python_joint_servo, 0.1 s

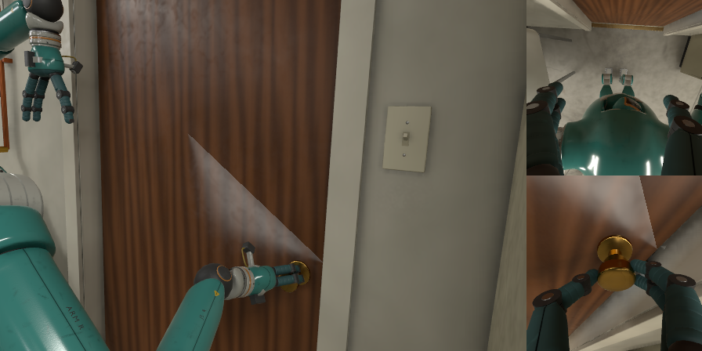R joints 13 49 7 120 1 -44 107, 559 -444 854, 94 -19 -28, -2 -85 53, 41, tips 0 -28 145, 12 28 146, -12 32 147. L joints 159 55 -74 101 -40 104 -1, 301 42 1215, 0 0 -100, 0 -100 0, 126, tips 0 75 145, 12 -74 147, -12 -74 147. Torso joints 402. Camera -151 -771 1217, 86 48 -15, 49 -87 4
right.servo_j([0.221, 0.856, 0.125, 2.087, 0.016, -0.763, 1.861])
right.gripper.move(0.041)
right.move_thumb(0.000, -0.028, 0.145)
right.move_index(0.012, 0.028, 0.146)
right.move_middle(-0.012, 0.032, 0.147)
left.servo_j([2.774, 0.966, -1.299, 1.758, -0.690, 1.816, -0.013])
left.gripper.move(0.126)
left.move_thumb(0.000, 0.075, 0.145)
left.move_index(0.012, -0.074, 0.147)
left.move_middle(-0.012, -0.074, 0.147)
torso.move(0.402)

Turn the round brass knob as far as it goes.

right.servo_j([0.241, 0.879, 0.105, 2.057, 0.037, -0.751, 1.878])
right.gripper.move(0.026)
right.move_thumb(0.000, -0.004, 0.136)
right.move_index(0.012, 0.008, 0.140)
right.move_middle(-0.012, 0.007, 0.140)
left.servo_j([2.772, 0.964, -1.300, 1.756, -0.691, 1.817, -0.015])
